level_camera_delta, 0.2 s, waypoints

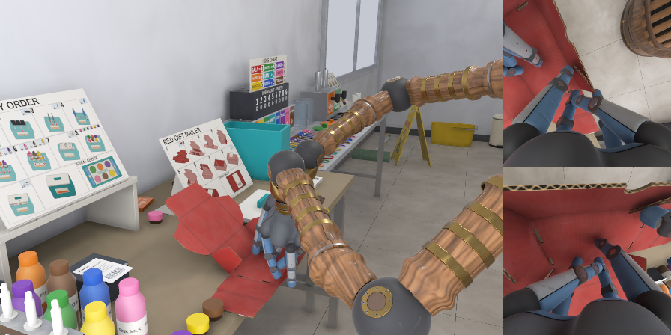R 52 588 1182, -37 92 -14, -85 -39 -34, 0, tips 0 28 160, 31 5 189, -1 37 190, -32 3 189. L 100 565 1029, 9 97 22, 100 -8 -6, 0, tips 0 -29 159, 46 -6 192, -1 -37 190, -32 -3 190. Base. Camera 1377, 0 29 96, 100 0 0

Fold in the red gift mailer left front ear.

R502515501500501497500t500502499i505494502m500498500r494488501 L502504501500500500500t500498498i497501500m500503499r500500500 B500500500
